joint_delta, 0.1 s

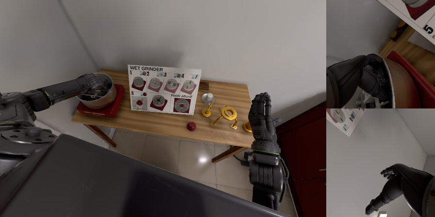R joints -29 12 0 140 -21 -4 -41, 429 -229 417, 88 -47 6, 41 82 40, 81, tips 13 -10 103, 18 89 104, 3 90 105, -11 90 102, -24 88 86. L joints 27 67 -55 80 31 -38 46, 490 519 145, -6 23 -97, -97 -23 1, 73, tips 13 4 104, 20 -82 105, 6 -81 105, -8 -35 50, -18 -34 46. Torso joints 884. Base. Head 19 59. Camera 116 23 779, 49 16 -86, 32 -95 0

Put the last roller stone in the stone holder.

R499500500500500500500500t500500500i500500500r500500500 L500506501509502495502499t500500500i500501500m500499500r500501503l500501502 B500500500 E500499
